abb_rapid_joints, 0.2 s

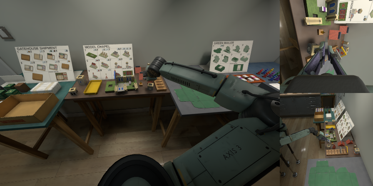R joints 79 111 -85 117 79 -49 -41, 804 -110 970, 71 5 -70, 70 2 71, 6. Torso joints 611. Base. Head -5 43. Camera 239 -7 1346, 73 -7 -68, -9 -100 0
MoveAbsJ [78.6,111.0,-84.8,117.0,79.3,-49.4,-40.9], vmax, fine, tool0;
g_MoveTo 5.9;
Set_torso [611.0];
Set_base [0.0,0.0,0.0];
Set_head [-5.1,42.7];

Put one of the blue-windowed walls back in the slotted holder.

MoveAbsJ [75.0,108.3,-81.9,107.6,90.3,-61.5,-53.1], vmax, fine, tool0;
g_MoveTo 0.3;
Set_base [0.1,0.0,0.0];
